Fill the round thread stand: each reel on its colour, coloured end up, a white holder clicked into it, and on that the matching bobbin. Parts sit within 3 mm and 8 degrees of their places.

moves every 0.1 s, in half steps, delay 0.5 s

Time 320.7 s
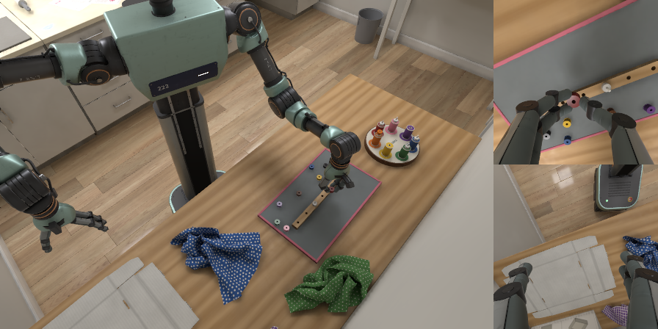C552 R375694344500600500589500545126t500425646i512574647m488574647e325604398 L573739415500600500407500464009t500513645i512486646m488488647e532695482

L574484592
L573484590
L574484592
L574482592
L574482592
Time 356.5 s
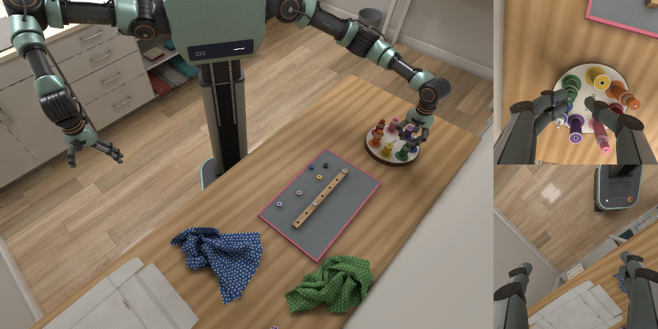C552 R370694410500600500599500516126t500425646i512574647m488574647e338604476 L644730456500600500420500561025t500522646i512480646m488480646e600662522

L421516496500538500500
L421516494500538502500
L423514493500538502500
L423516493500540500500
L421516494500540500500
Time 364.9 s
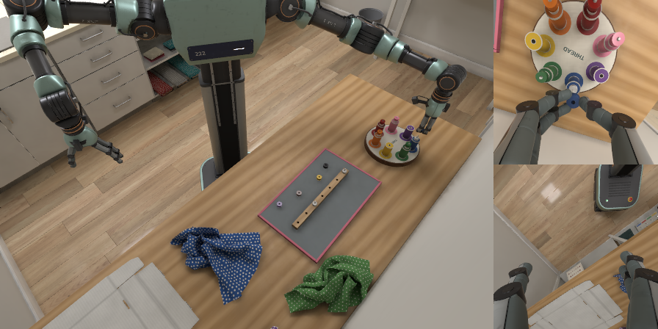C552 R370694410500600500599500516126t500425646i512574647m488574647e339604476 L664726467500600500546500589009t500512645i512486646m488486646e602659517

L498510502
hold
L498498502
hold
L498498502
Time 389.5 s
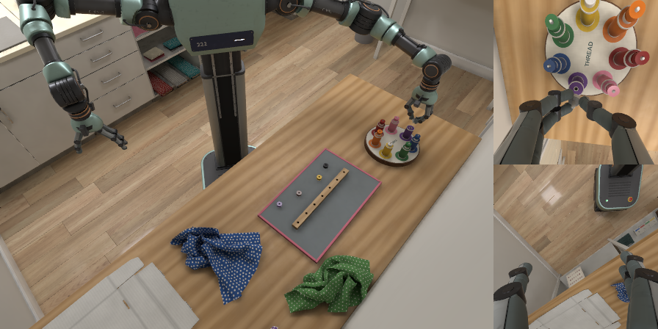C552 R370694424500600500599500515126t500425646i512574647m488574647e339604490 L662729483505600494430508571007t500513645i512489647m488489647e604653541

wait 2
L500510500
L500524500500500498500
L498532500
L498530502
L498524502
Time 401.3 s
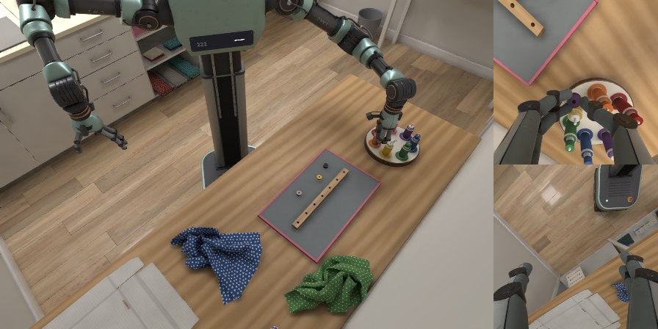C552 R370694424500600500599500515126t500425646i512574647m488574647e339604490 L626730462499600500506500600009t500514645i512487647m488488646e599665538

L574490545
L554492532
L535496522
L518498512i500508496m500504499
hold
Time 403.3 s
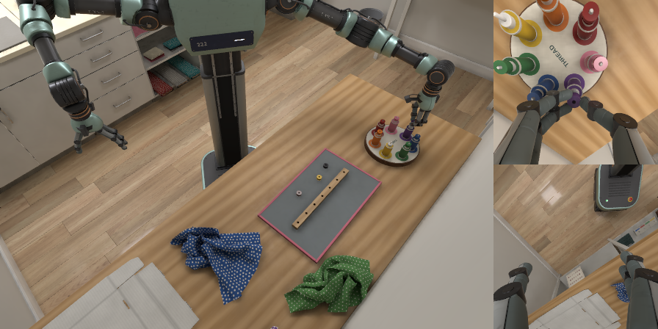C552 R370694424500600500599500515126t500425646i512574647m488574647e339604490 L663734483499600500506500600009t500513645i512487646m488488646e601661531

L498512502
L498512502
L500508502t500496499i500504499m500502500
Lt500499500i500501500m500501500
Lt500501500i500499500m500499500
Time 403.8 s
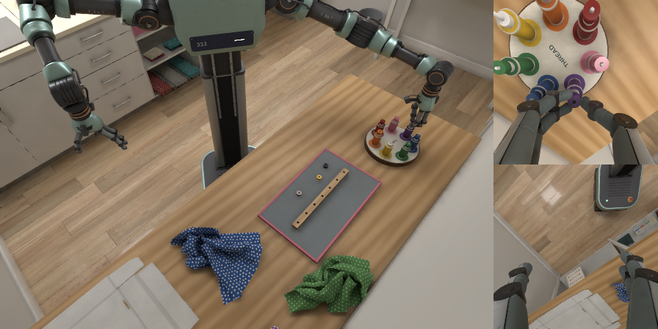C552 R370694424500600500599500515126t500425646i512574647m488574647e339604490 L663734483500600500506500600010t500514645i512487646m488488646e601661531

Lt500502500i500498500m500498500
Lt500503500i500497500m500496500
L498500502m500497500
hold
hold
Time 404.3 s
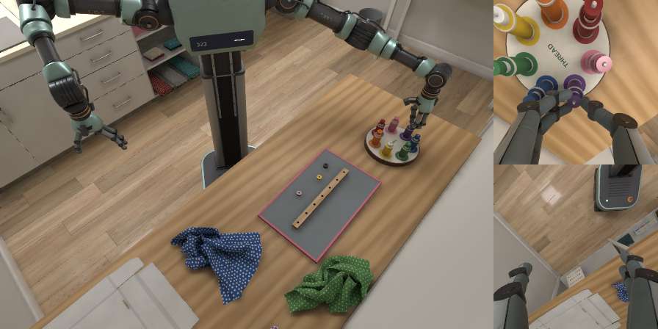C552 R370694424500600500599500515126t500425646i512574647m488574647e339604490 L663736483500600500506500600011t500515646i512487647m488488647e600662529

L498494502t500503500i500496500m500496500
L498486502m500496500
L498476500t500503500
L490462497m500498500
L475458491
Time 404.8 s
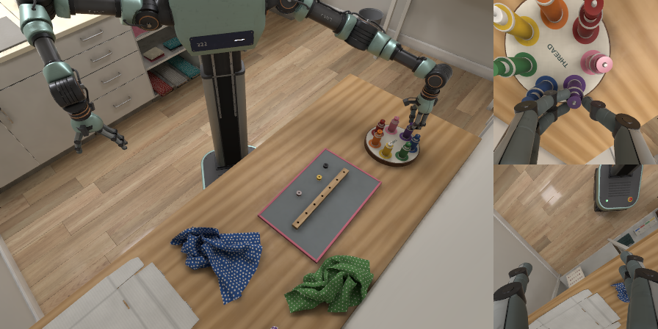C552 R370694424500600500599500515126t500425646i512574647m488574647e339604490 L663736483499600500506500600017t500518646i512484647m488484647e600662530

L447470478
L423490467
L406500457
L397502452
L397502452
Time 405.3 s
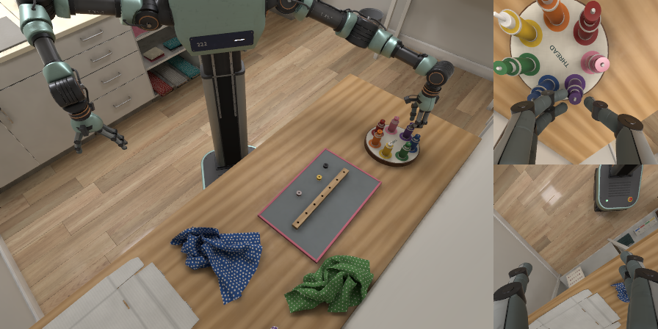C552 R370694424500600500599500515126t500425646i512574647m488574647e339604490 L662731482500600500506500600024t500521646i512480647m488480647e602659534

L397504452
L399506452
L397508452
L397516452
L400524454
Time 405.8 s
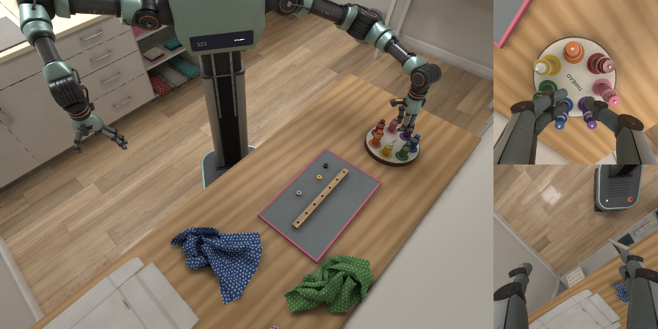C552 R370694424500600500599500515126t500425646i512574647m488574647e339603490 L641729472500600500506500600024t500521646i512480647m488480647e602659541

L399528452
L404528453
L402530454
L404528455
L400528454
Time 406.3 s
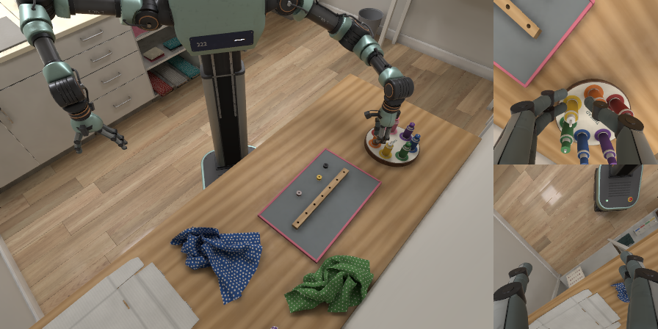C552 R370694424500600500599500515126t500425646i512574647m488574647e339604490 L615733459500600500506500600024t500521646i512480647m488480647e593675535

L400528454
L404528453
L412526458
L425522465
L440518473
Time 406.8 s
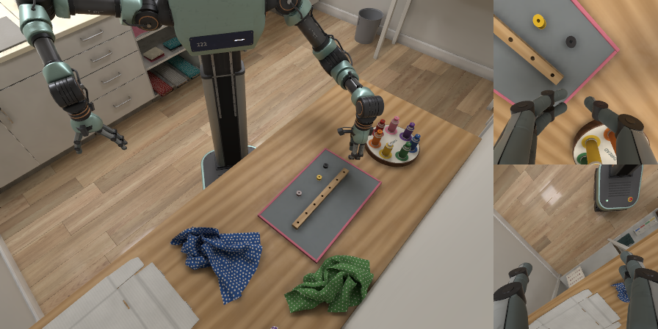C552 R370694424500600500599500515126t500425646i512574647m488574647e339604490 L590740446500600500506500600024t500521646i512480647m488480647e573693523

L462512483
L477506491
L492502497
hold
hold
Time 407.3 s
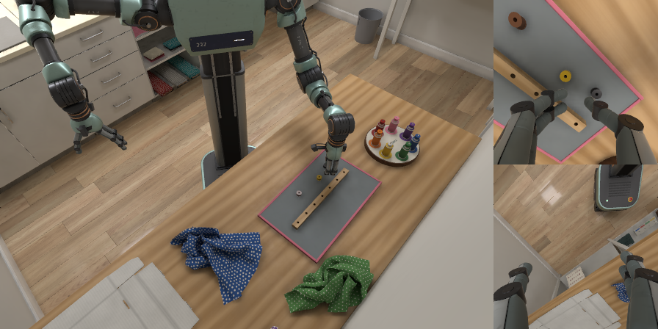C552 R370695424500600500599500515126t500425646i512574647m488574647e339604490 L567747435500600500506500600024t500521646i512480647m488480647e552701512

hold
L500498502
L500500502
L500508502
L502520504
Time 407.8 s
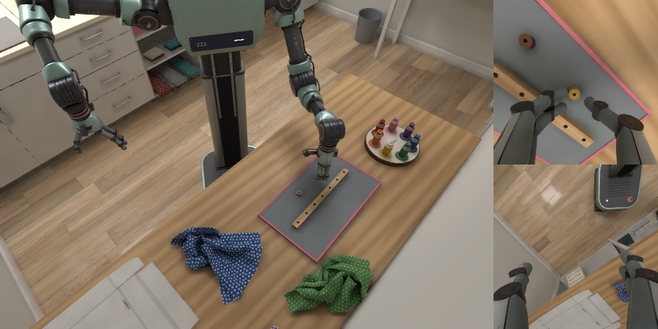C552 R370694424500600500599500515126t500425646i512574647m488574647e339604490 L562749433500600500506500600024t500521646i512480647m488480647e549701511

L500526504
L500526502t500495500i500504500m500504500
L500520502i500505500m500505500
L502512502t500495500i500505500m500505500
L500506502t500495500i500505500m500505500
Lt500495500i500505500m500505500
Lt500495500i500505500m500505500
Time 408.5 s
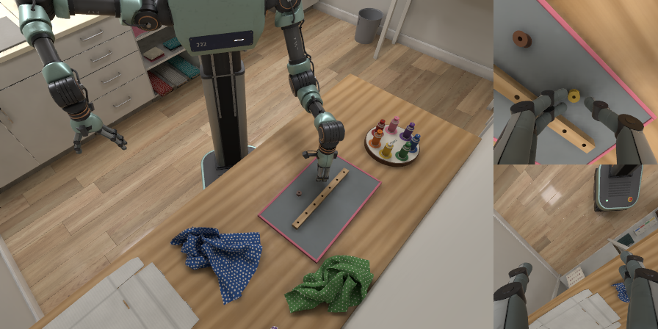C552 R370694424500600500599500515126t500425646i512574647m488574647e339604490 L562753433500600500506500600024t500521646i512480647m488480647e548702511

Lt500498499i500501499m500502499
Lt500495497i500503498m500504498
L502498502t500492496i500505497m500506497
L502488502t500491496i500507497m500507497
L506476503i500506498
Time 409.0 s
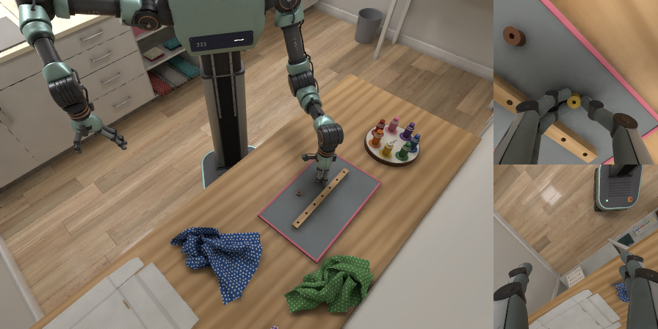C552 R370694424500600500599500515126t500425646i512574647m488574647e339604490 L562755433500600500506500600012t500515646i512486647m488486647e548702511

L521466509
L542458517
L568460528
L587464534
L599466538
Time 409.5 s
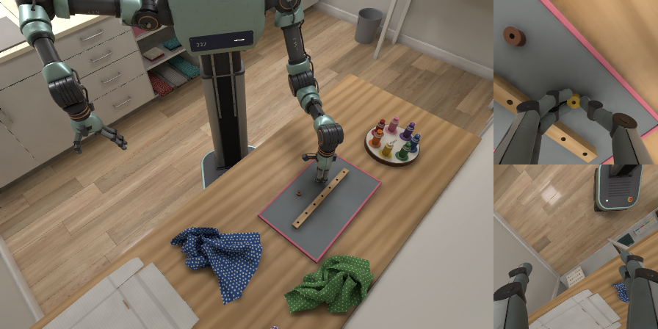C552 R370695424500600500599500515126t500425646i512574647m488574647e339604490 L562754433500600500506500600010t500513645i512487646m488487646e548702511

L599466538500500500500
L603464538
L599466538
L599466538
L599466538
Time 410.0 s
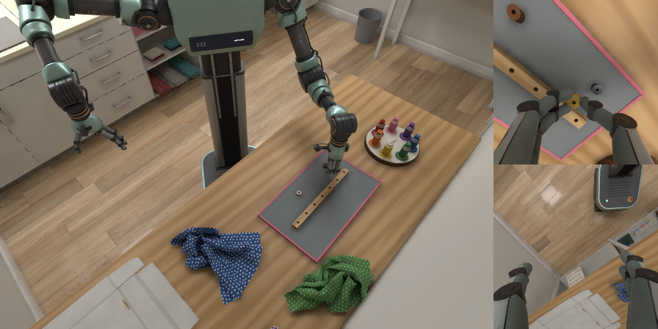C552 R370695424500600500599500515126t500425646i512574647m488574647e339604490 L577745438500600500506500600009t500513645i512487646m488487646e565697517

L599466538
L597466538
L593468537
L587470534
L576472529
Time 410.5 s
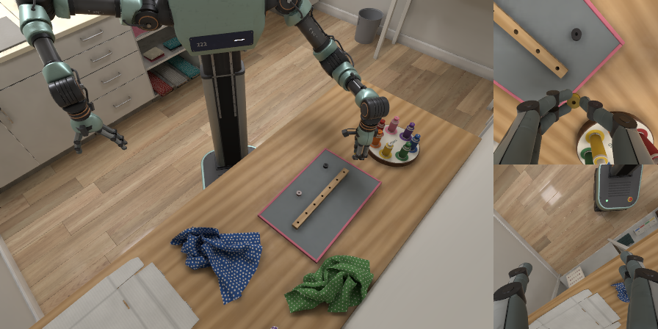C552 R370694424500600500599500515126t500425646i512574647m488574647e339604490 L606735449500600500506500600009t500513645i512487646m488487646e585683526

L557478523
L538484517
L524490511
L511494507
hold
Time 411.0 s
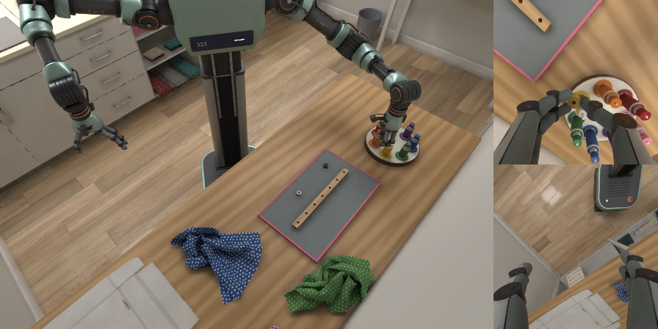C552 R370694424500600500599500515126t500425646i512574647m488574647e339604490 L629728457499600500506500600009t500513645i512487646m488487646e596670530

hold
hold
L498510500
L496520500
L496526500
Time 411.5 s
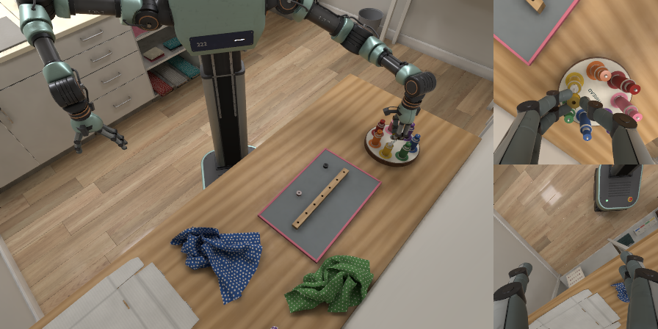C552 R370694424500600500599500515126t500425646i512574647m488574647e339604490 L635726460500600500506500600009t500513645i512487646m488487646e598667531

L498526502
L500522502
L498516502
L498510502
hold
L500498502
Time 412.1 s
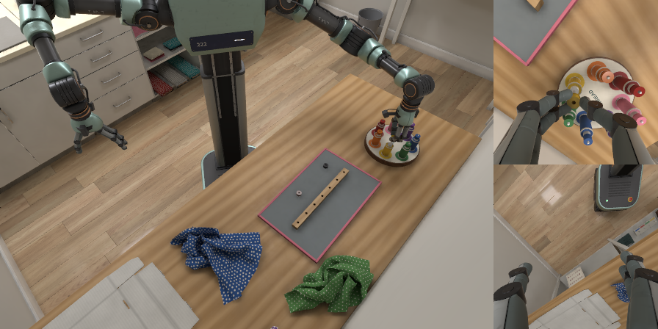C552 R370694424500600500599500515126t500425646i512574647m488574647e339604490 L634730460500600500506500600009t500513645i512487646m488487646e596670530

hold
hold
L498504502
L498512502
L500514502
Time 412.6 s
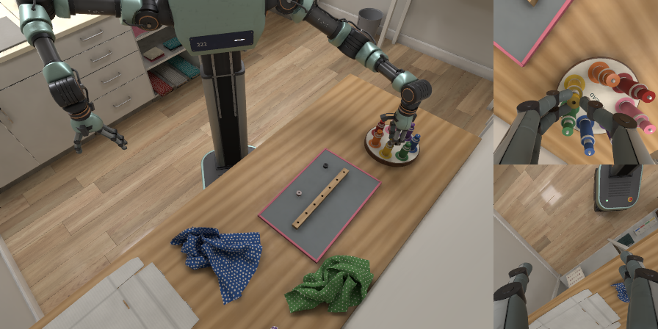C552 R370694424500600500599500515126t500425646i512574647m488574647e339604490 L635733459500600500506500600009t500513645i512487646m488487646e596671529

L500508502t500494498i500504499m500505498
Lt500498499i500501499m500502499
L498500502t500501500i500499500m500499500
Lt500502500i500498500m500498500
Lt500503500i500497500m500497500
hold
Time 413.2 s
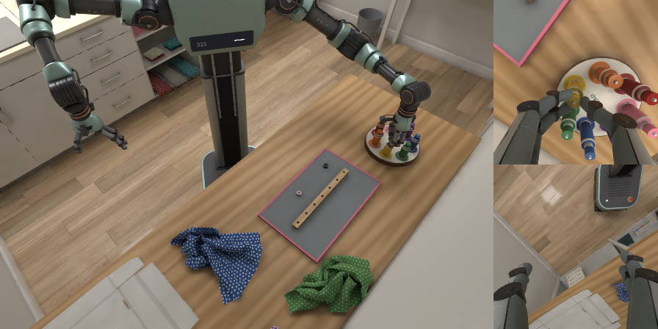C552 R370694424500600500599500515126t500425646i512574647m488574647e339604490 L635736459500600500506500600010t500513645i512487646m488487646e595672528

hold
Lt500501500
L498496502t500504500i500496500m500496500
L498488502
L498478502m500497500
L492462501
L480452498t500505500i500495500m500496500
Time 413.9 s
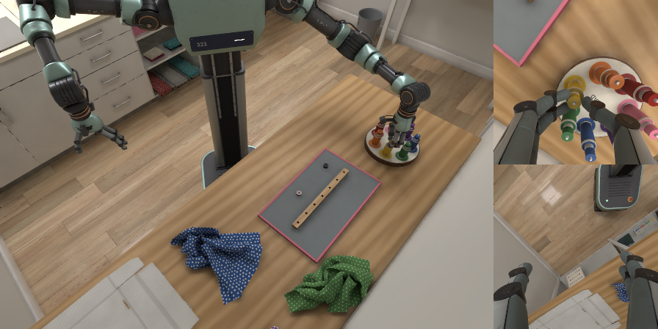C552 R370694424500600500599500515126t500425646i512574647m488574647e339604490 L635736459500600500506500600017t500517645i512484646m488483646e595672528

L453454494t500513500i500487500m500488500
L428466487m500488500
L411472483
L405474479i500496500
L407474481
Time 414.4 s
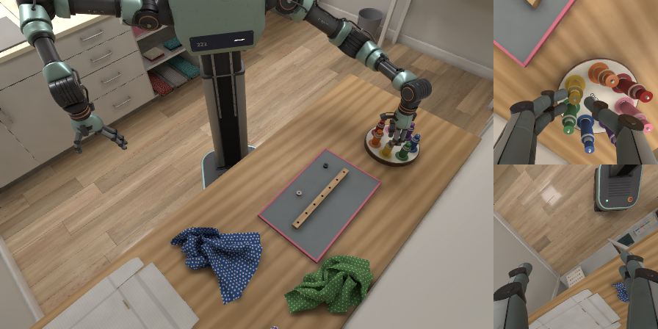C552 R370694424500600500599500515126t500425646i512574647m488574647e339604490 L632728459500600500506500600028t500523645i512478646m488478646e597669530

L415476484
L430480486
L444484489
L461488493
L477492497
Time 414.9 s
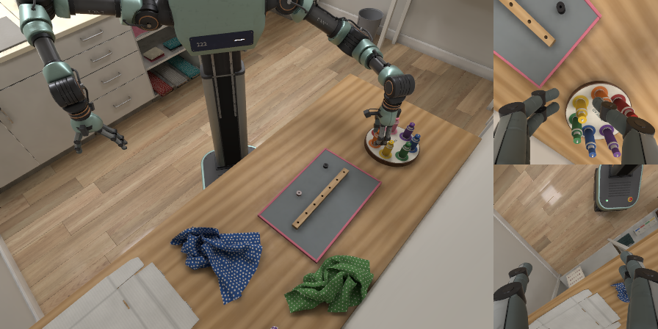C552 R370694424500600500599500515126t500425646i512574647m488574647e339604490 L609722454500600500506500600049t500534645i512467646m488467647e595672532

L490496501
L498498502500500500500
hold
hold
hold
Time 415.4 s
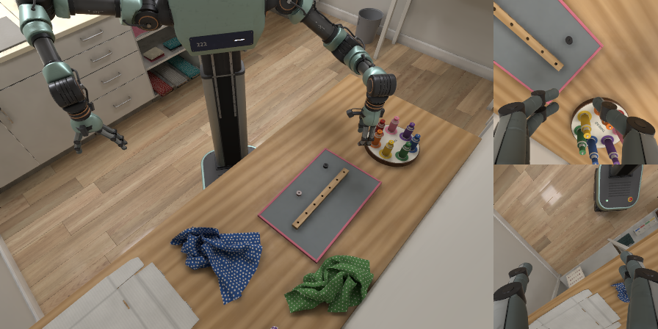C552 R370694424500600500599500515126t500425646i512574647m488574647e339604490 L598719451500600500506500600050t500534645i512467646m488467647e591678529

hold
hold
hold
hold
hold
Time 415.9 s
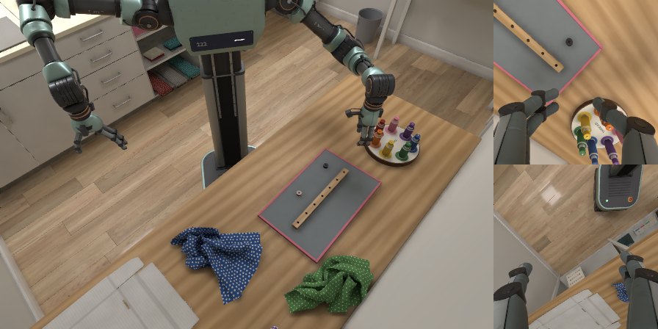C552 R370694424500600500599500515126t500425646i512574647m488574647e339604490 L598719451500600500506500600050t500534645i512467646m488467647e590678529

hold
hold
hold
hold
hold
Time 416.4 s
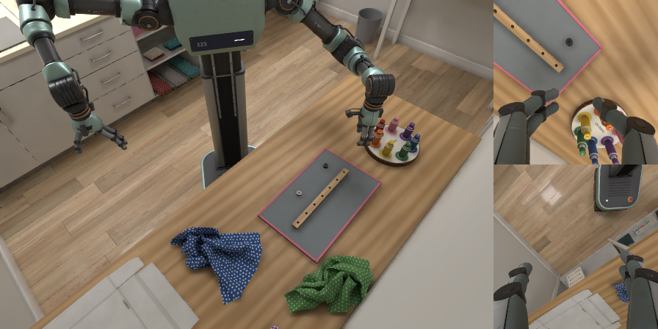C552 R370694424500600500599500515126t500425646i512574647m488574647e339604490 L598719451500600500506500600050t500534645i512467646m488467647e590678529

done
